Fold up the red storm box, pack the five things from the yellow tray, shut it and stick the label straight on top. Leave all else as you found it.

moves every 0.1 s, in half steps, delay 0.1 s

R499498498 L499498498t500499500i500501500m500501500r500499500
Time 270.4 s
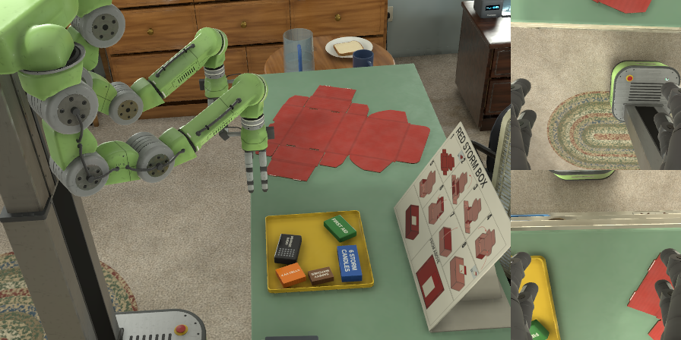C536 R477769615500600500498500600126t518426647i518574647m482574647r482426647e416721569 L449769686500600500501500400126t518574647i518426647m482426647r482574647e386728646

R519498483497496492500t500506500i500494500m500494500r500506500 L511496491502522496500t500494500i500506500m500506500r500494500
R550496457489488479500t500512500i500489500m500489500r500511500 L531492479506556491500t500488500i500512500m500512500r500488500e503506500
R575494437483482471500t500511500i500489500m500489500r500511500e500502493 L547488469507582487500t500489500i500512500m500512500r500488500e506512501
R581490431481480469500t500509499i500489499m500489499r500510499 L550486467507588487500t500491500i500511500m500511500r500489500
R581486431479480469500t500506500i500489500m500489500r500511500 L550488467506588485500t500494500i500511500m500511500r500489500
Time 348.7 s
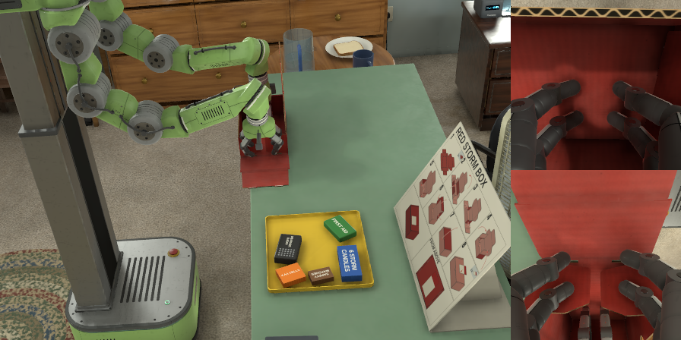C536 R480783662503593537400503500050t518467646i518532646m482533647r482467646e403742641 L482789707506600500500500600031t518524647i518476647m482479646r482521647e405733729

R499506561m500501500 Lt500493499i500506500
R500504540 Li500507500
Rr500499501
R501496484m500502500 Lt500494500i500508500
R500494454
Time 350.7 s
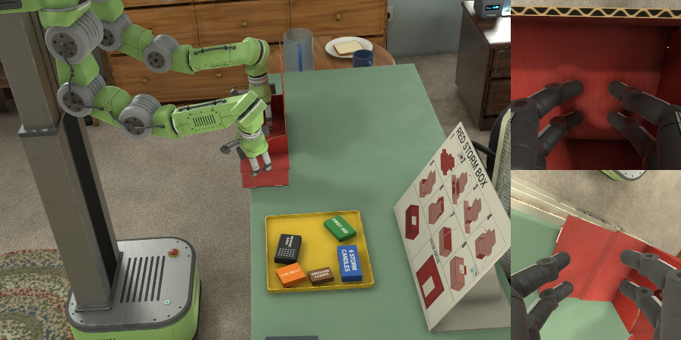C536 R473777635498592540458463583050t518467646i518532646m482533647r482467647e402731632 L482789706506600499500501600024t519520646i518479646m482479646r482521647e404733729

R486514478515556526500 Lt499501501
R489510486511540517500 Lt500502502i500507500
hold
Lt500503502i500506500
R502500503
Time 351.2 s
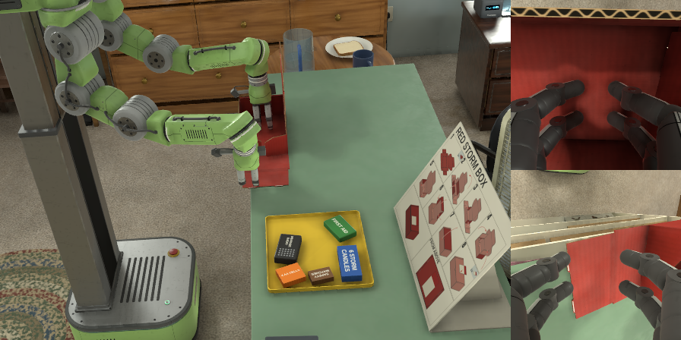C536 R470780630500587550500450587050t518467646i518532646m482533647r482467647e399730629 L481789706506600499499501600023t518519646i518481646m482479646r482521647e404733729

R500502503
R475516494 Lt499504502i500505500
R446536486
R449552499 Lt499505502i500504500
R476556521
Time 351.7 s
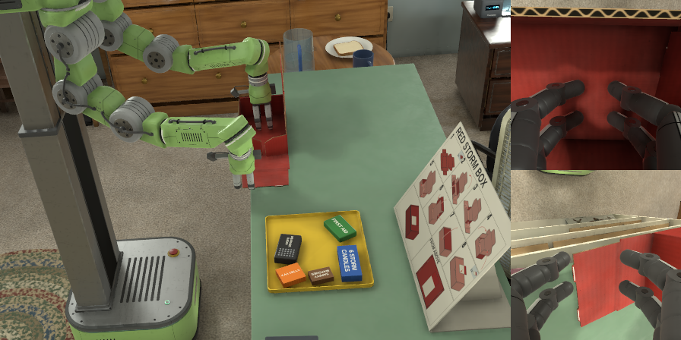C536 R465783629500587550499450587050t518467646i518532646m482533647r482467647e395732629 L481789706506600499500501600022t518519646i518481646m482479646r482521647e404733729

R497542542 Lt500506502
R501518554 Li500503500
R501472544501500502500 Li500502500
R501430524504500502500 Lt500507502
R502406519507500500500
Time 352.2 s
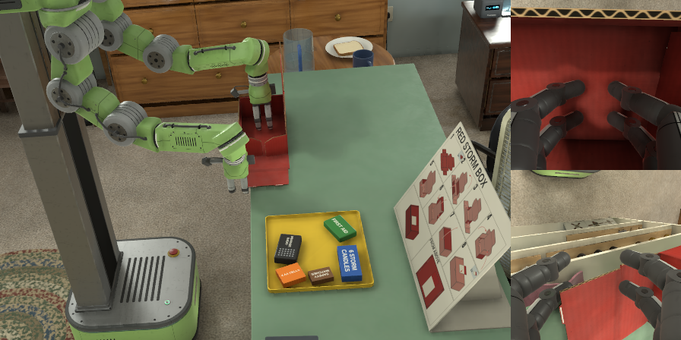C536 R462789638500587550499450587050t518467646i518532646m482533647r482466647e390736633 L481789706506600499500501600022t518519646i518481646m482479646r482521647e404733729

R501406527510500500500r500501499 Li500501501
R502412542512500503500 Lt500508503
R502418552515498506500r500502499
R501426564516498508500r500503500e509470506 Lt500508503i500500501
R503434573516500508500e509484508 Lt500509503
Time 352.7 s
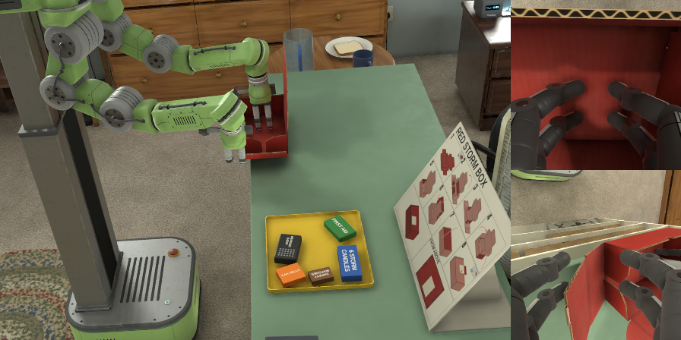C536 R462767646499582557500443582050t518467646i518532646m482533647r482465646e391724634 L481789706506600500500500600022t518519646i518481646m482479646r482521647e404733729

R504450580515500506500r500504500e507496512 Li500499501
R504462588515500506500e505500514 L493524508500500500500
R500478593514500509500e505508516 Lt500510503i500498502e492510503
R503488593514500509500
R503496566510502507500
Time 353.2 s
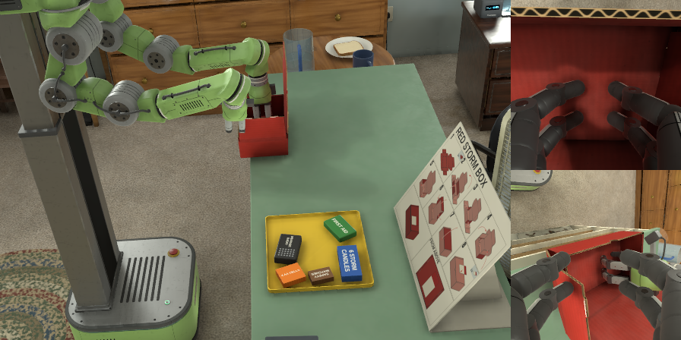C536 R462754666494574567505433574050t518467646i518532646m482533647r482467647e392723637 L481789706505600500500500600022t518519646i518481646m482479646r482521647e405734729

R503498528 Lt500511503i500497502
R519492478502504493500
R543482437501506484500 Li500496502
R559480412501508479500 Lt500511503
R561484405501510479500r500502500 Lt500512503i500495502
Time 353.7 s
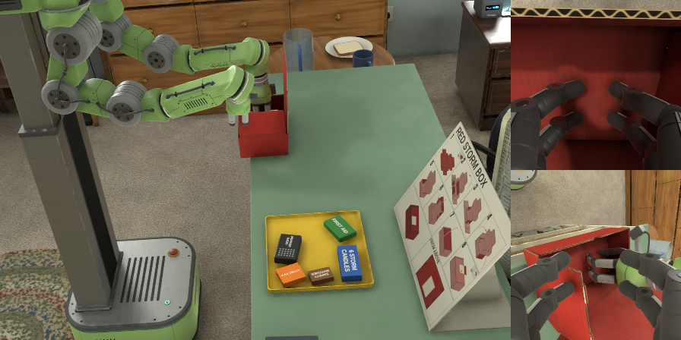C536 R467752668497571571505430571050t518467646i518532646m482533647r482468647e395723637 L481789706506600499500501600022t518520646i518481646m482479646r482521647e405733729

R556492402500514477500r500500499 Lt500512504
R553500402499516476500r500499500 Li500494503
R549516402497516477500r500498500 Lt500513504
R544532406495518481500 Li500493503
R540550411494518482500
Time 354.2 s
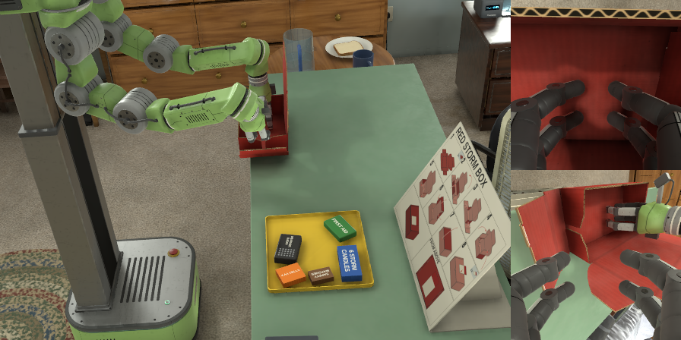C536 R481751643518569571499428570050t518467646i518532646m482533647r482468646e401725628 L481789706506600499500501600022t518520646i518481646m482479646r482521647e405733729

R535564418494518482500
R525576428494520482500 Li500492502
R518588438493520480500
R509600456495516486500 Lt500513503i500491502
R504604472497508492500
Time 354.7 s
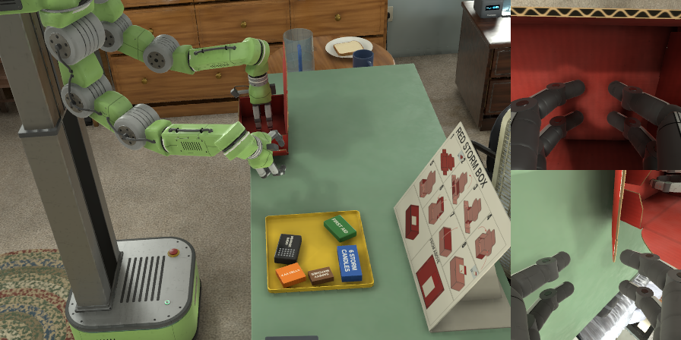C536 R490767623539566564499431572050t518467646i518532646m482533647r482467646e400734622 L481789706505600500500500600022t518519646i518481646m482479646r482521647e405733729

R500576487 Li500491503
R499536498 Li500491503
R498508501 Li500490503
hold
R500500503
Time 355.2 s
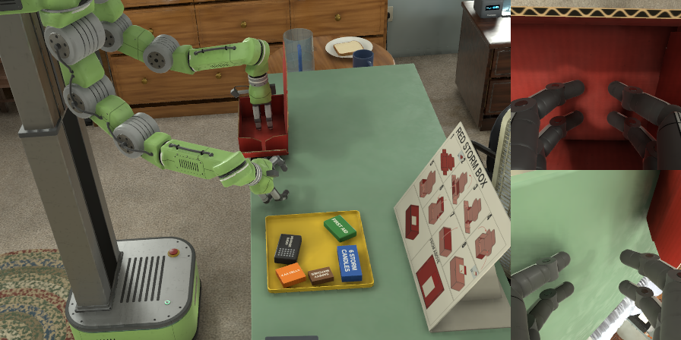C536 R491782619543566562499432573050t518467646i518532646m482533647r482467646e399739622 L481789707505600500500500600023t518519646i518481646m482479646r482521647e405733729

R499494516 Li500489503
R499488531
R500486543 Lt500514504i500489504
R500486546 Li500488504
R498484544503500500500
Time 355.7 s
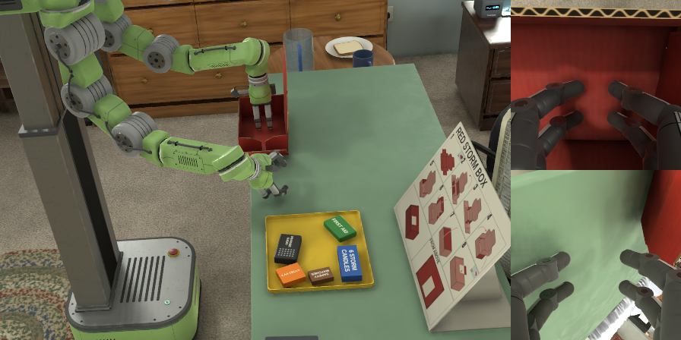C536 R490781623543566561500432573050t518467646i518532646m482533647r482467646e397740625 L481789707506600500500500600023t518519646i518480646m482479646r482521647e405733729

R498484544
R498468547494500499500
R499448554483500501500 Lt500513503i500488503
R499438561474500499500 Li500488503
R499442568470500500500 Lt500511502
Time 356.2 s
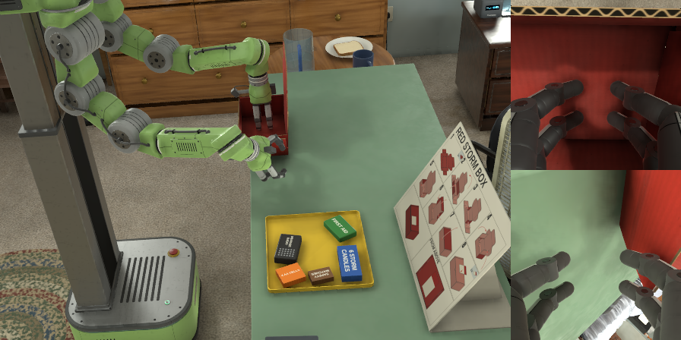C536 R490774635544569558500435576050t518467646i518532646m482533647r482467646e393740630 L481789707505600500500500600026t518522647i518479647m482479646r482521647e405733729

R500452573466498501500i500501500
R501460577463498501500 Lt500510503
R501472577462500499500
R500482578462500499500 Lt500509503
R500490576462500496500 Lt500509503
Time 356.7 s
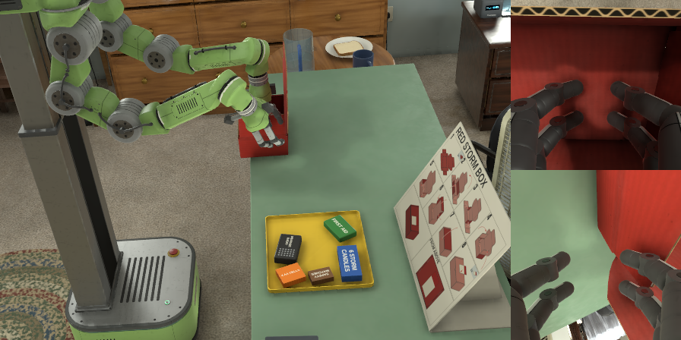C536 R490762652544583534500462592050t518467646i518533646m482533647r482467646e391737639 L481789707506600499500501600027t518522646i518479646m482479646r482521647e405733729

R501498570463502491500 Lt500508503
R500514563467502483500
R500530556470502477500i500504501
R499542541476502475500
R501548527485502477500i500506501 Lt500508502
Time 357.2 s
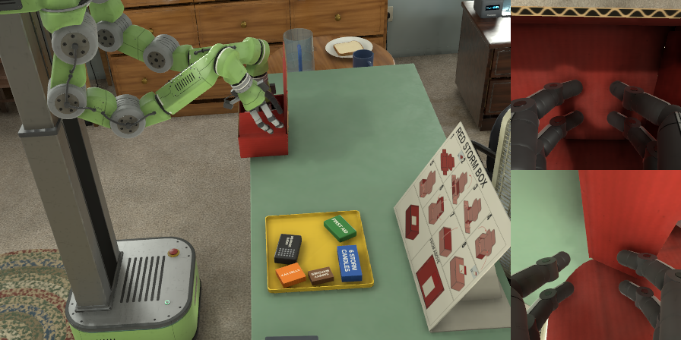C536 R490763668553585507499493600047t518467646i518529646m482533647r482467646e388739646 L481789707506600500500500600026t518521647i518478646m482479646r482521647e405733729

R500554513493500478500i500507501
R500558503497500480500i500506501 Lt500508502
R498558491499500486500i500505501
R499554486500500493500t500501500i500501500m500498500r500501500 Lt500507503
R501542484t500502500i500496500m500496500r500503500
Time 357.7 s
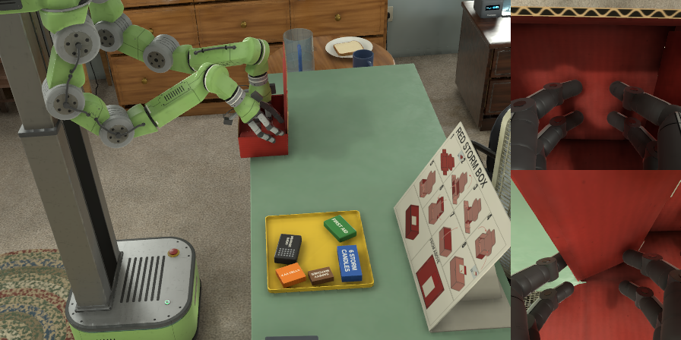C536 R490775671568574500500500600053t518467646i518536647m482533647r482467646e378746645 L481789707506600499500501600026t518521646i518478646m482479646r482521647e405733729

R500526490t500506499i500489498m500491498r500509498
R501512494i500488498m500491498
R501508494t500505499i500489498m500492498r500508498 Li500490504
R501508494t500504500i500490499m500495500r500506500 Lt501507502
R500508493t500504500i500490499m500496500 L492522503i500491503
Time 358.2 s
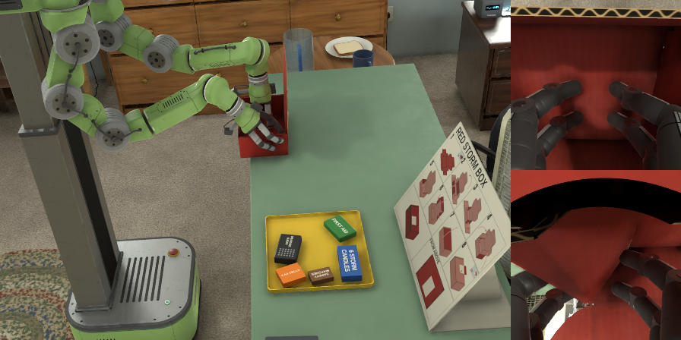C536 R490781669568573500500500600042t518473645i518531646m482524645r482476645e376748644 L481789707506600499500501600026t518520647i518478647m482479646r482521647e405733729

R501508492t500504500m500496500r500504500 L492494503499510498500i500491503
R501506492t500504500i500491499m500496500r500504500 L492458503496522495500
R500506493t500505499i500490498m500495499r500505499 L493418510496532491500t500502500
R496504495t500505499i500489498m500494499r500507499 L487394520493536490500t499499499i500506498
R495504496t500506499i500489497m500493498r500509498 L488398540492538493500t499496499i500509497
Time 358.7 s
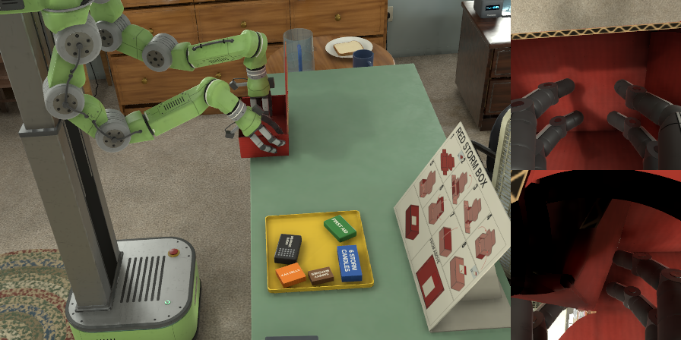C536 R491783668568573500500500600029t518479645i518524646m482518645r482481645e375748644 L481781708508600496513503599040t519526648i518470650m482479646r482521647e402732730

R496506495t500506499i500488497m500492498r500510497 L495408559492540493500t499496499
Rt500506499i500487497m500493498r500511497 L506428581494540495500t500496499
Rt500506498i500485495m500493497r500511496 L512448591494536495500
Rt500507498i500484495m500492497r500512496 L512470569498524497500
R499506498t501508497i500483494m500491496r500514495 L505488529
